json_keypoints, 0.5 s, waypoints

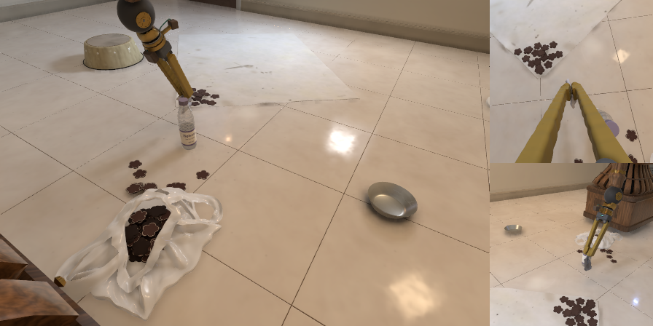R 958 392 166, 45 1 -89, 2 -100 0, 1. Camera 277 -280 632, 65 38 -66, 53 -85 2
{"arm": {"points": [903.8, 391.5, 273.3, 957.7, 403.0, 166.2, 958.1, 381.9, 166.2]}}

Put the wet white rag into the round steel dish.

{"arm": {"points": [949.0, 216.5, 325.4, 1003.8, 222.5, 218.4, 1002.2, 202.6, 218.3]}}
